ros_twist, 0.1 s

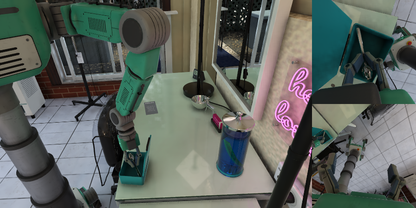R 387 -104 496, 0 0 -100, 0 -100 0, 116. L 294 304 49, 22 -7 -97, -29 -96 0, 6. Base. Camera 786 36 657, -66 55 -52, 67 74 -7

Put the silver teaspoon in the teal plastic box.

right_twist: {linear: {x: 0.000, y: 0.000, z: 0.000}, angular: {x: 0.00, y: 0.00, z: 0.00}}
right_gripper: {position: 0.116}
left_twist: {linear: {x: 0.005, y: -0.005, z: -0.061}, angular: {x: 0.10, y: 0.29, z: 0.00}}
left_gripper: {position: 0.000}
cmd_vel: {linear: {x: 0.000, y: 0.000}, angular: {z: 0.00}}
